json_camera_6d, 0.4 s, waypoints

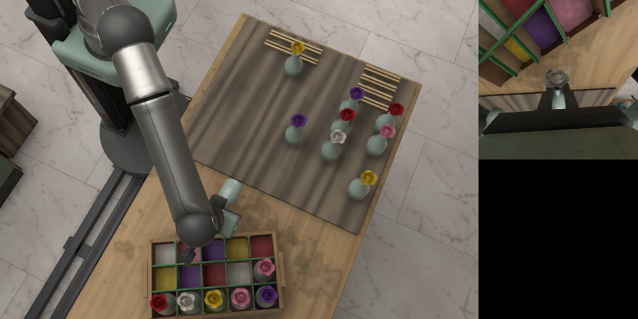R -42 119 1023, 16 -1 99, -91 -39 14, 21. Base. Camera 1946, 0 -33 -94
{"arm": {"position": [-0.042, 0.119, 1.023], "rotation": [-0.380, 0.922, 0.070, -0.912, -0.386, 0.141], "gripper": 0.021}, "base": [0.000, 0.000, 0.000]}

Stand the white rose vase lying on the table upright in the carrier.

{"arm": {"position": [-0.040, 0.125, 0.970], "rotation": [-0.124, 0.954, -0.273, -0.992, -0.117, 0.042], "gripper": 0.000}, "base": [0.000, 0.000, 0.000]}
